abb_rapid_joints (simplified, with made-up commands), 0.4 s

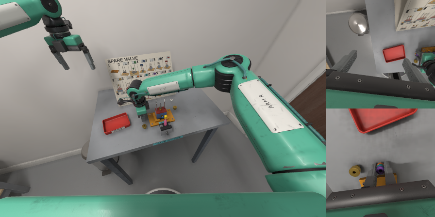R joints 98 0 -110 84 -80 71 -26, 547 115 22, 1 0 -100, 96 29 1, 17. L joints 124 50 -109 83 110 -100 31, 626 378 302, 0 0 -100, 0 -100 0, 110. Torso joints 587. Camera 137 1 529, 69 -1 -72, -1 -100 0
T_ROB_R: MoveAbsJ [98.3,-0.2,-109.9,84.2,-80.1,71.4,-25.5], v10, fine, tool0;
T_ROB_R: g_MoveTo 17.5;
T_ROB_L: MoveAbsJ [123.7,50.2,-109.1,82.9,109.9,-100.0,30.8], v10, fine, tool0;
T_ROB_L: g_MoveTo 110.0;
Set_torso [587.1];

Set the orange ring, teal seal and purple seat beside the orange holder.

T_ROB_R: MoveAbsJ [97.4,-0.4,-110.4,83.9,-80.9,70.7,-25.4], v30, fine, tool0;
T_ROB_R: g_MoveTo 12.9;
